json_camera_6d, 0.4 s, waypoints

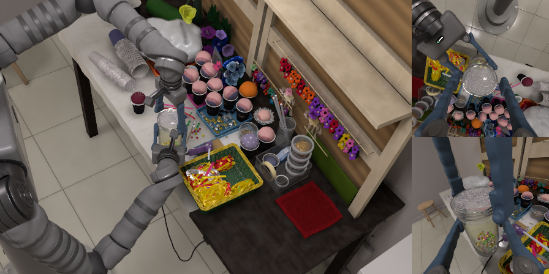R -116 -23 1634, -2 -56 82, 100 5 5, 77. L -113 -58 1580, -7 61 79, -65 -62 43, 100. Camera 2234, 7 -61 -79
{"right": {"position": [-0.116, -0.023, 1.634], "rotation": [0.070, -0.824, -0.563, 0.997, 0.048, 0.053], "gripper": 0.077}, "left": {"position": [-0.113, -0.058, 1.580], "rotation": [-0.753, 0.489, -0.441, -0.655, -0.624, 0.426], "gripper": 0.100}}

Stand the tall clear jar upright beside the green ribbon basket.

{"right": {"position": [-0.117, -0.023, 1.636], "rotation": [0.072, -0.825, -0.561, 0.997, 0.056, 0.045], "gripper": 0.068}, "left": {"position": [-0.116, -0.081, 1.560], "rotation": [-0.755, 0.485, -0.442, -0.652, -0.628, 0.424], "gripper": 0.100}}
